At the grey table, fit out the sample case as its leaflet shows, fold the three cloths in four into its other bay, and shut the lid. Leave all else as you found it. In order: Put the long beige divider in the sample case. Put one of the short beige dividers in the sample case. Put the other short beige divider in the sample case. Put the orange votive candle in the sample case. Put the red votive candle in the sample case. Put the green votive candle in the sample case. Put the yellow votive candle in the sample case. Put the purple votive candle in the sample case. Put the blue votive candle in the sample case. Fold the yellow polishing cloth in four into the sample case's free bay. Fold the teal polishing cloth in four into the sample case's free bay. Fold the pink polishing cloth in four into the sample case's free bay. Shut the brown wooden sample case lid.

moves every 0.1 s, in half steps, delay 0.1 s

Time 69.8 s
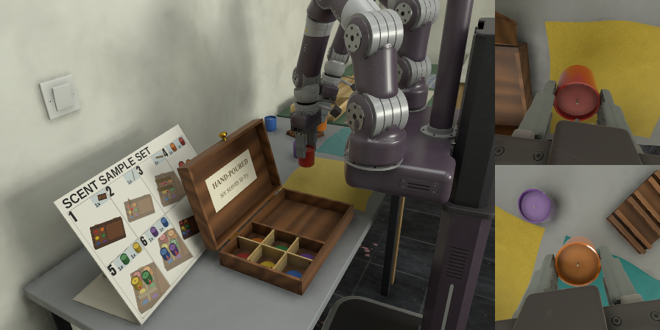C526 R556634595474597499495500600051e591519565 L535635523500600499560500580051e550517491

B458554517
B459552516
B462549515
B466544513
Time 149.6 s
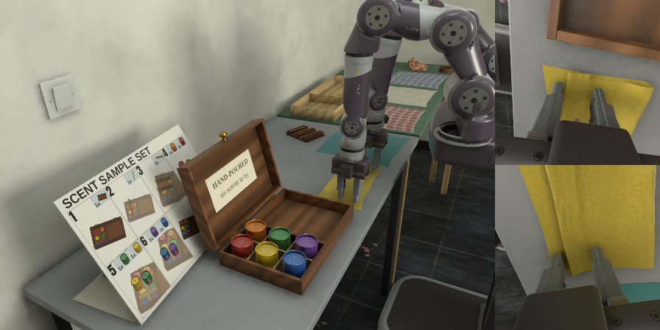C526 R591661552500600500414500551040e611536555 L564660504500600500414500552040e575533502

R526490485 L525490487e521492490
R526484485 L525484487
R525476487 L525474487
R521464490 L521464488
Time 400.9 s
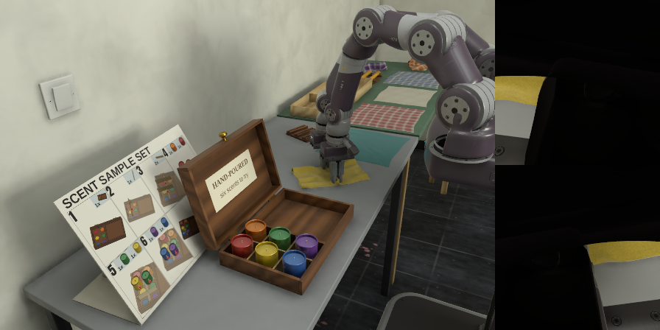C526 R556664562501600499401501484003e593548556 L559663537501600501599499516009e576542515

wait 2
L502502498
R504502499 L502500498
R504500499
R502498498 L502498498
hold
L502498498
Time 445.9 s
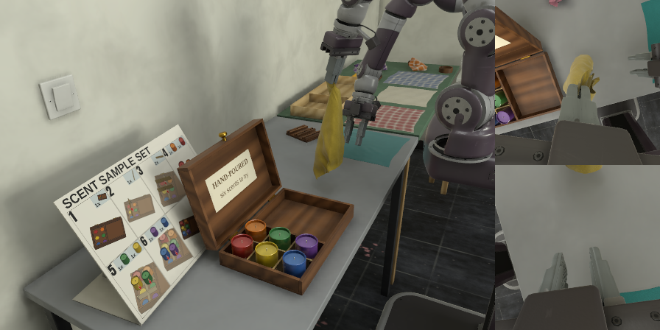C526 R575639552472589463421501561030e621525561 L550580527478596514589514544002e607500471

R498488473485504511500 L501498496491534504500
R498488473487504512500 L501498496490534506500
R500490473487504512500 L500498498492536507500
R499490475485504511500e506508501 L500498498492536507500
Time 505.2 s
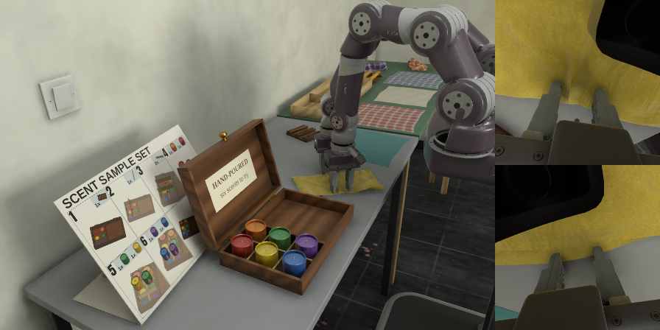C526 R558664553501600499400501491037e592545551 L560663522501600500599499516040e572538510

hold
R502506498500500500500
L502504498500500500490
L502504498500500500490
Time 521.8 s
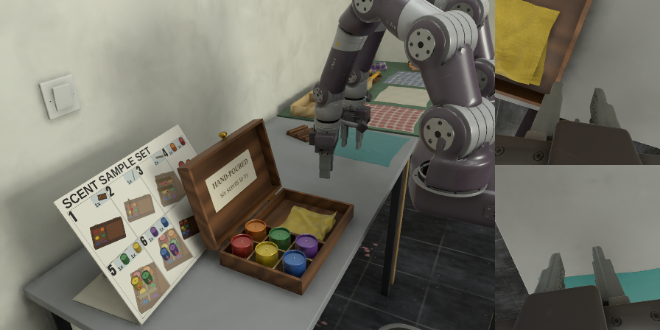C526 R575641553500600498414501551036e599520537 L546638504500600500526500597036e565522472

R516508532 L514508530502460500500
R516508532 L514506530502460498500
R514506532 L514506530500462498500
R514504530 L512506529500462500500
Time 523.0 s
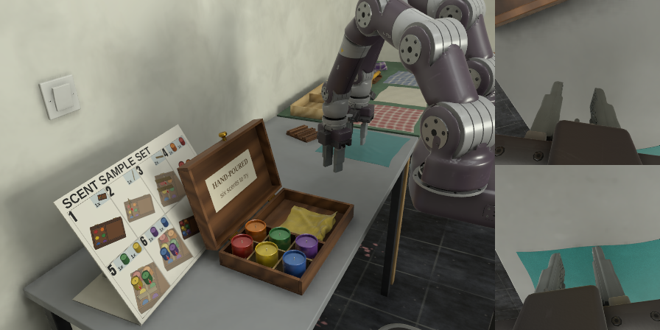C526 R582646570500600498414501551036e603525548 L553644522500600500446500584036e569531483

R511504517 L513506523500462500500
R511504517 L512506521500466500500
R509502516 L510506519502470500500
R508502512 L509506516502474500500
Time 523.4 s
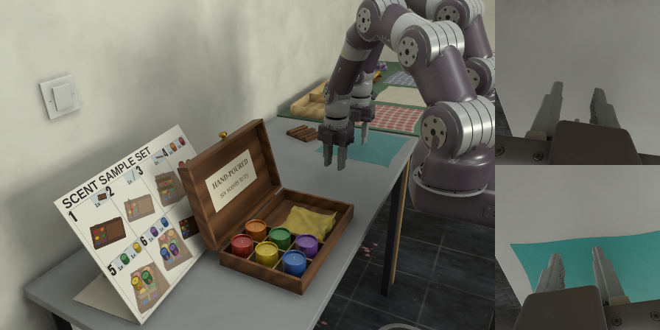C526 R584647575500600498414501551036e604527551 L555646528499600500424500565036e571534487

R507502508 L508504512500478500500
R505500505 L504502509500484500500
R503500505 L503500505500488500500
hold
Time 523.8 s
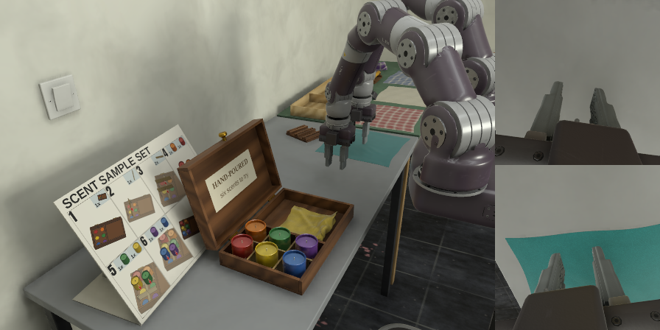C526 R586648577500600498414501551036e605527553 L557647531499600500415500553036e572536488

L502498498
hold
L500498498
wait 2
L499498496
R499496496
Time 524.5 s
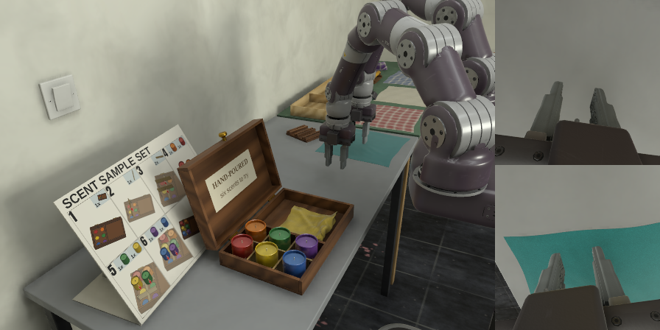C526 R586648577500600498414501551036e605527553 L557647531499600500414500551036e572536488

L499498496
hold
hold
hold
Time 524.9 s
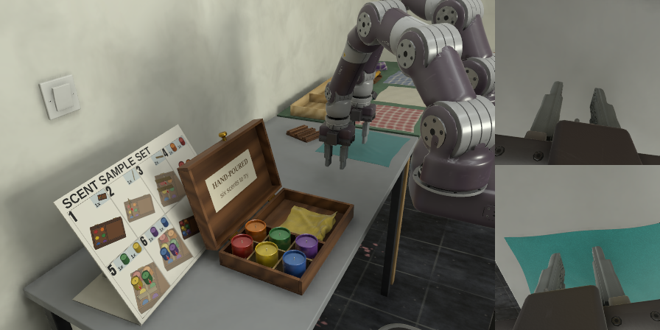C526 R585648577500600498414501551036e605527552 L557647531499600500414500551036e572536488

B500498500
B500489500
B500476500
R503500503500500500500 B500463500
B500453500
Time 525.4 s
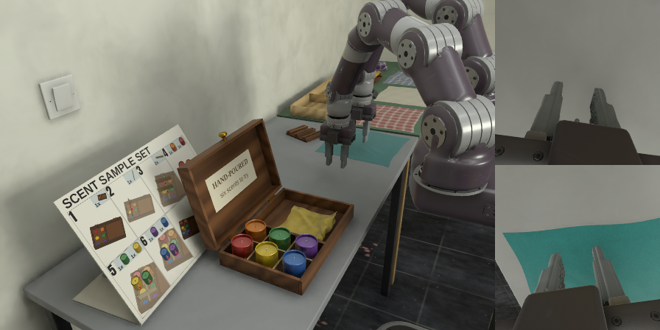C526 R588647581500600499414501551036e609527560 L559647535500600500414500551036e576536496

B500445500
B501440499
B501437499
B500439500
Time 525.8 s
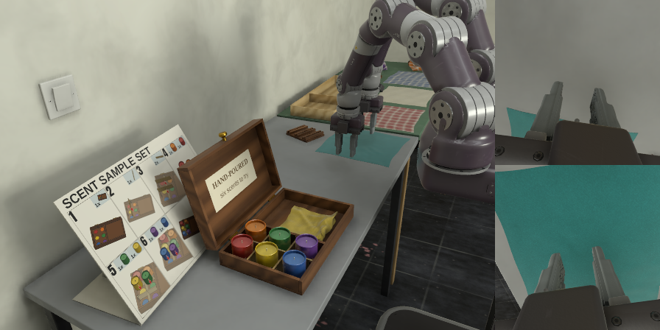C526 R599648600500600498414501551036e618527575 L570647554499600500414500552036e585536511

B500444500
B500451500
B500461499
B500473500
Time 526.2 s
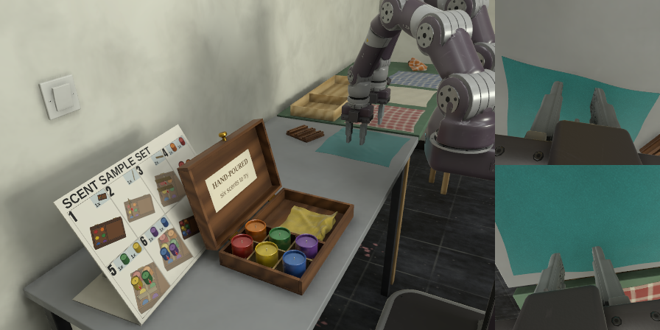C526 R612648623500600498414501551036e632527599 L584647577499600499414500552036e599536535

B501487500
hold
hold
R501498496
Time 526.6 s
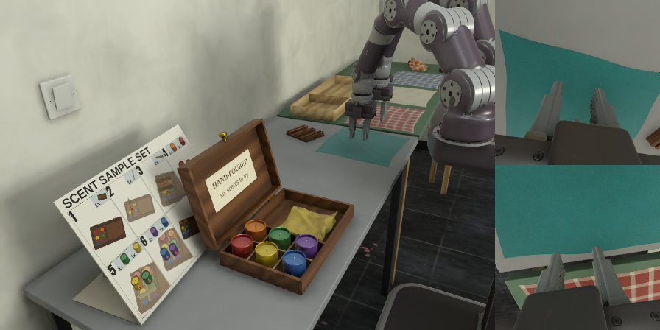C526 R615648627500600498414501551036e634527602 L586647581499600499414500552036e600536538

hold
hold
hold
hold
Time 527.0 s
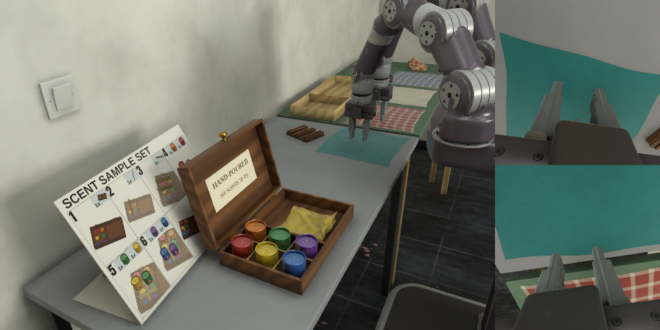C526 R615648627500600498414501551036e634527602 L586647581499600499414500552036e601536538

hold
hold
hold
R503512503500502500500 L498512500500502500500
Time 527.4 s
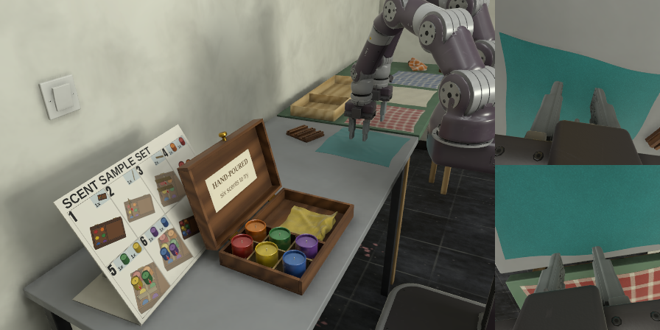C526 R615648626500600498414501551036e634527602 L586647581499600500414500552036e600536538

R505528505500504500500 L494528499500504500500
R507542508500506500500 L492544498500506500500
R506548510500506500500 L492552498500506500500
R505550507500506500500 L495552497
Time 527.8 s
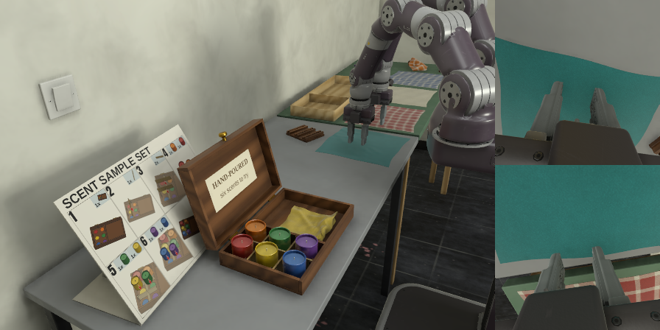C526 R616655628500600498416501554036e632534607 L584654581499600499416500554036e599543541

R503546505502504500500 L497546497502502500500
R502534500 L498536498
R502524498 L500526498
L500512498
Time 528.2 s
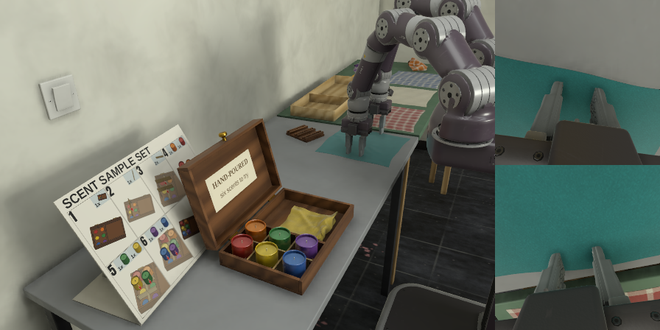C526 R616663629500600498417501556036e631540609 L584663581500600499417500556036e598548543

R503506497
hold
hold
R501506496498500500490 L501504496500500500490
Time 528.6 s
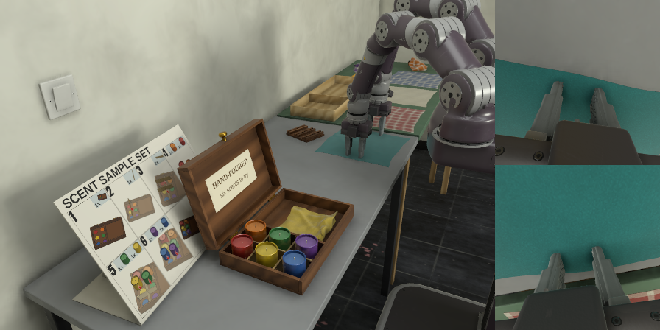C526 R616664629500600499417501556036e630541610 L584664581500600500417500555036e597549543

R501506496498500500490 L501504496500500500490
R501506496500500500503
L500504498500500500503
R503506497498500500490 L500504498500500500494
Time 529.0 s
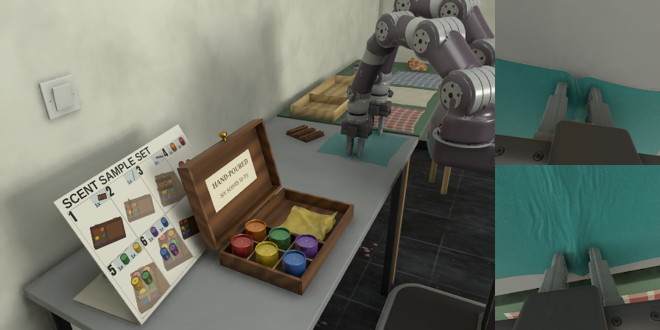C526 R616664629500600499417500556029e630541610 L584664581500600500417500556029e597549543

R503506497498500500490 L501504496500500500490
L501504496500500500490
R501506496500500500503 L501504496500500500503
R501506496500500500494 L501504496500500500494
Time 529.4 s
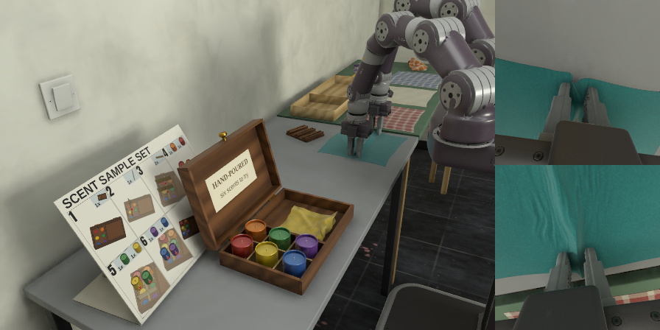C526 R616664630500600499417501556022e630541610 L583664581500600500417500555022e597549543

R501506496498500500490 L501504496500500500490
R501506496498500500496
R501506496500500500503
R501506496500500500495 L500504498500500500495
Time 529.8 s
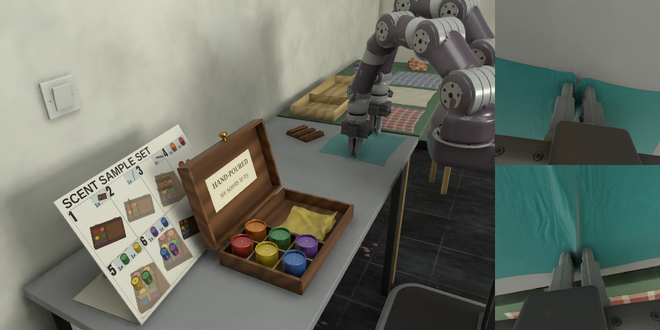C526 R616664629500600499417501556015e630541610 L584664581499600500417500555013e597549543

hold
L501504496500500500503
hold
hold
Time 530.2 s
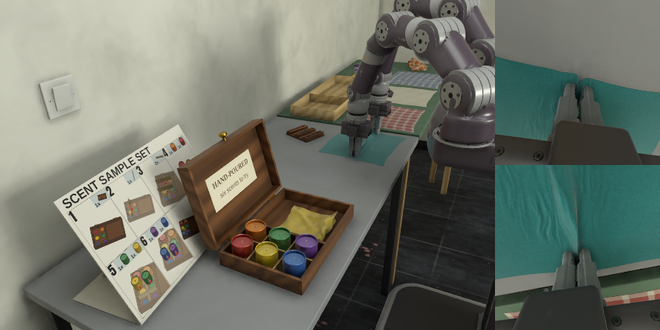C526 R616664629500600499417501556007e630541610 L584664581499600500417500555009e598549543

R503506497498498502495 L501504496500500500495
hold
R503506497500500500500
hold
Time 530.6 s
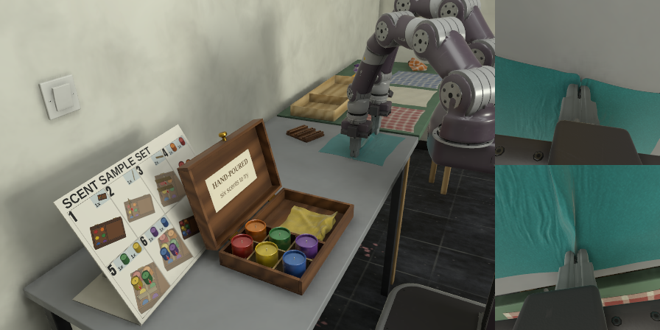C526 R616664629500600499417500556002e630541610 L583664581499600500417499555002e598549543

hold
hold
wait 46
R501492496 L501490496
R501474494 L501472496
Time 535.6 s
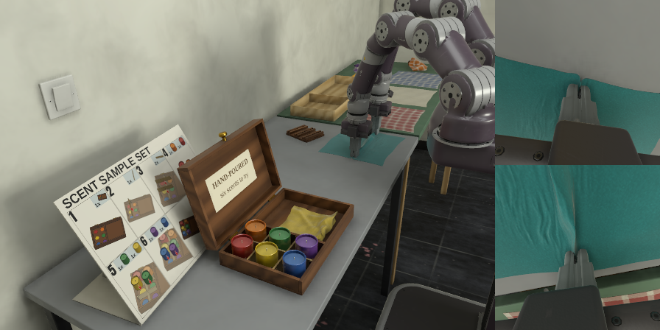C526 R616664629500600499417500556002e630541610 L583664581499600500417500555002e598549543

R499448494 L499448496500502500500
R500428490500502500500 L499430494
R501420486500504500500 L496420489500504500500
R500420482498506500500 L492418488500506500500
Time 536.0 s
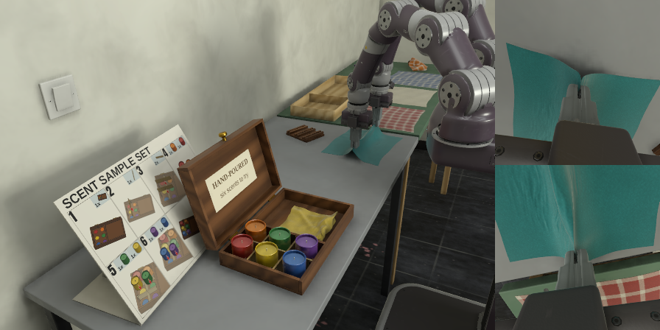C526 R616651628499600499418500557002e634529604 L583650580499600500418499557002e599538539

R501422476498508500500 L488420487500508500500
R500424469498510500500 L483424484500510500500
R497430456500514500500 L476432476498514500500
R494440443500518500500 L470442467498518500500
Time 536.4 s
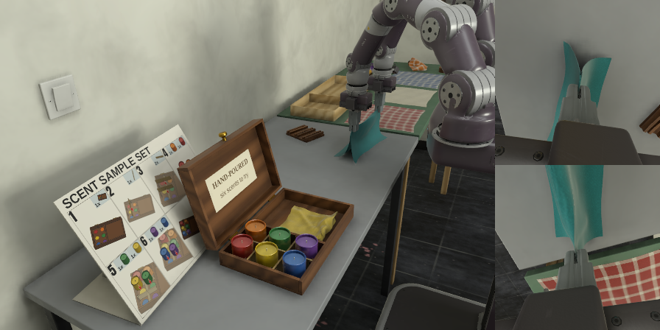C526 R616635622499600499422500563002e638517594 L579635577499600500422499563002e598527531

R490456432498520500500 L462458459500520500500
R486470423498522500500 L458470456500522500500
R485478419498522500500 L455478453498522500500
R485482419498522500500 L455482453500522502500
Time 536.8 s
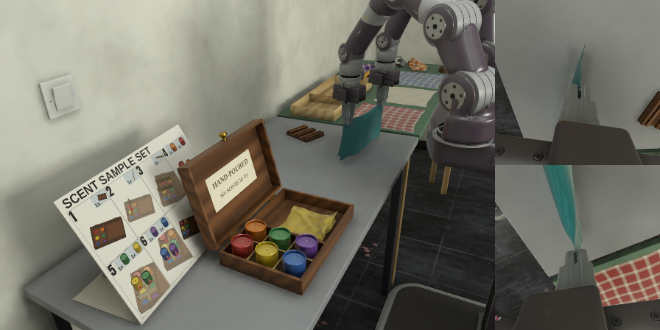C526 R613628609499600499431500573002e640512585 L572628570500600500431499573002e596522526

R483482419498522500500 L455482451500522502500
R483482417498522502500 L457482454500522502500
R483486417498522502500 L457486454500522500500
R483490417498522502500 L459488454500520500500
